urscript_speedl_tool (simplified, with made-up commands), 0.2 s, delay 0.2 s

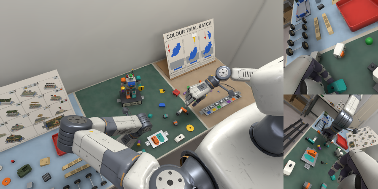R 295 808 568, -24 97 -11, -87 -26 -41, 23, tips 15 20 124, 15 73 126, 7 43 74, -10 40 66, -21 39 60. L -49 942 409, 0 97 23, 77 -15 62, 5, tips 15 -34 124, 15 -64 125, 6 -44 69, -10 -40 61, -21 -40 56. Base. Camera 960, 4 79 61, 100 -5 0

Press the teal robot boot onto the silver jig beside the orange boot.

right: speedl(in_tool([0.000, 0.000, 0.000, 0.00, 0.00, 0.00]), a=5)
right: rq_move(194)
right: set_thumb([0.000, 0.000, 0.000])
right: set_index([0.000, 0.000, 0.000])
right: set_middle([0.000, 0.000, 0.000])
right: set_ring([0.000, 0.000, 0.000])
right: set_little([0.000, 0.000, 0.000])
left: speedl(in_tool([0.009, 0.031, -0.097, 0.07, 0.06, -0.36]), a=5)
left: rq_move(255)
left: set_thumb([-0.008, 0.067, 0.042])
left: set_index([-0.014, -0.061, 0.042])
left: set_middle([0.000, 0.000, -0.009])
left: set_ring([0.001, -0.004, -0.013])
left: set_little([-0.002, -0.005, -0.007])
set_base([0.000, 0.000, 0.00])
